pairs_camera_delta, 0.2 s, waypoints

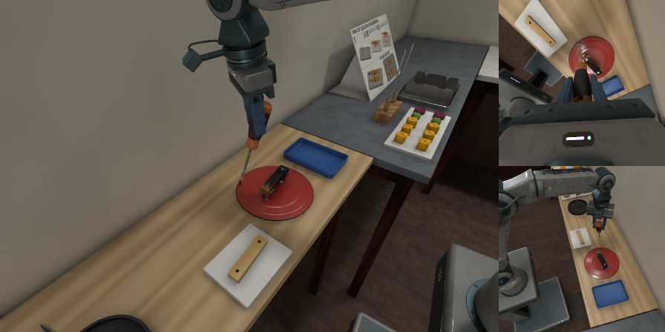R 13 -83 514, 15 74 66, -32 -59 74, 33. Base. Camera 507, -2 -78 -63

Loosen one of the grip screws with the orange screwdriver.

position x=+35 y=-15 z=+33 rotation rx=+5.5 ry=+10.7 rz=-11.6 grip=-32 | base forward=+0 left=+0 turn_left=-0.1
